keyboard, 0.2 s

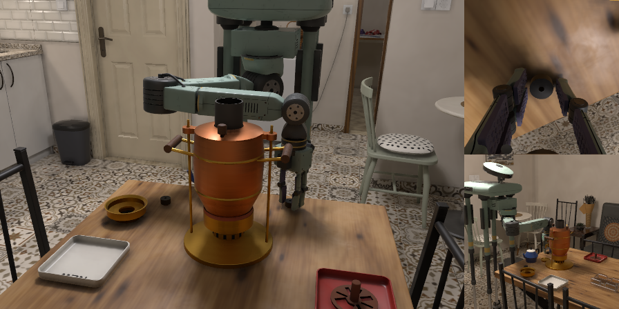R 159 496 984, 0 100 0, -73 0 69, 36. Base. Camera 522, 0 35 94, 100 -1 0

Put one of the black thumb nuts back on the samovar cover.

> r1 x18
